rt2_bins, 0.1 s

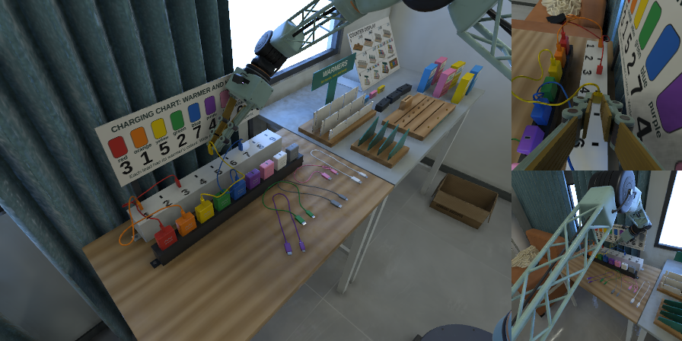R 1023 278 180, 4 72 -69, 100 -5 1, 16. Camera 370 715 744, 55 -51 -66, -69 -72 -2

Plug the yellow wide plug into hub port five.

0 130 128 119 128 127 129 255
